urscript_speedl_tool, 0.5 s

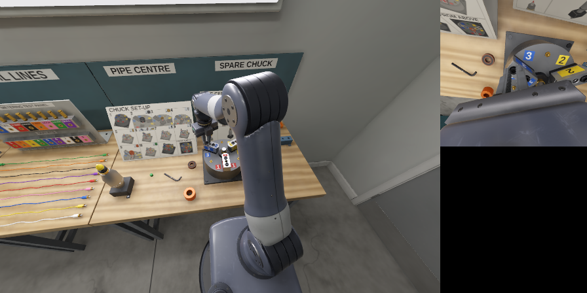R -67 547 493, 0 100 -1, 85 0 52, 14. Base. Head -5 50. Camera 699, 0 77 64, 100 0 0

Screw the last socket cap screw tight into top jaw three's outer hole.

speedl(in_tool([-0.001, -0.001, 0.001, 0.00, 0.00, 2.09]), a=5)
rq_move(255)
set_base([0.000, 0.000, 0.000])
set_head([0.00, 0.00])
